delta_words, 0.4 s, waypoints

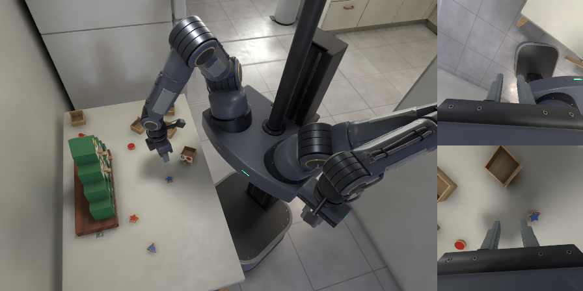R -145 924 643, 7 100 4, 51 0 -86, 35. L 288 718 316, 0 100 0, -68 0 73, 25. Base. Camera 1012, 5 80 60, 100 -7 0

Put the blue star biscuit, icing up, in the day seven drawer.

R right 8 down 19 near 66 tipnear 3 ccw 8 tipleft 4 L right 0 tipaway 0 B500500500
